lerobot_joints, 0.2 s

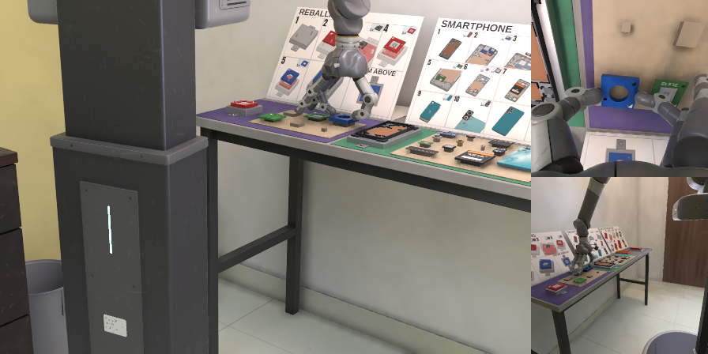R joints 3 68 -9 78 4 41 -109, 682 -100 27, 0 0 -100, 18 98 0, 47, tips 0 -37 160, 30 115 165, 0 33 160, -30 117 164. Torso joints 891. Base. Camera -1024 -674 438, 86 40 -31, 43 -90 2
{"j1.pos": 3.0, "j2.pos": 68.2, "j3.pos": -9.2, "j4.pos": 77.7, "j5.pos": 4.2, "j6.pos": 40.8, "j7.pos": -109.0, "grip.pos": 31, "thumb_x.pos": 0.0, "thumb_y.pos": -36.8, "thumb_z.pos": 160.1, "index_x.pos": 30.3, "index_y.pos": 114.6, "index_z.pos": 164.9, "middle_x.pos": 0.0, "middle_y.pos": 33.1, "middle_z.pos": 160.5, "ring_x.pos": -30.3, "ring_y.pos": 116.6, "ring_z.pos": 163.8, "t1.pos": 890.9, "forward.pos": 0.0, "left.pos": 0.0, "turn_left.pos": 0.0}

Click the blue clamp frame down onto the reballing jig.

{"j1.pos": 2.9, "j2.pos": 65.5, "j3.pos": -9.4, "j4.pos": 79.2, "j5.pos": 3.4, "j6.pos": 42.2, "j7.pos": -109.2, "grip.pos": 21, "thumb_x.pos": 0.0, "thumb_y.pos": -32.9, "thumb_z.pos": 157.0, "index_x.pos": 30.3, "index_y.pos": 107.6, "index_z.pos": 169.9, "middle_x.pos": 0.0, "middle_y.pos": 28.1, "middle_z.pos": 158.5, "ring_x.pos": -30.3, "ring_y.pos": 111.6, "ring_z.pos": 166.8, "t1.pos": 891.0, "forward.pos": 0.1, "left.pos": 0.0, "turn_left.pos": 0.0}
